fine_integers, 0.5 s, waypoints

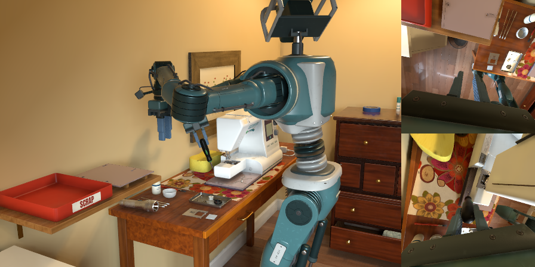R 508 -186 945, -28 -18 -94, -81 -49 33, 25. L 357 329 1098, 0 0 -100, -1 -100 0, 23. Base. Camera -393 1389 1382, 49 -85 -21, -87 -50 -2
50846,-18597,94510,24742,-13863,-2289,2529,35668,32857,109812,-31405,96,-47,2331,0,0,0

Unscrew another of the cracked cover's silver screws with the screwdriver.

50892,-18562,94305,29468,1168,-4172,26,35665,32826,109800,-31403,97,-41,2330,-4,2,0
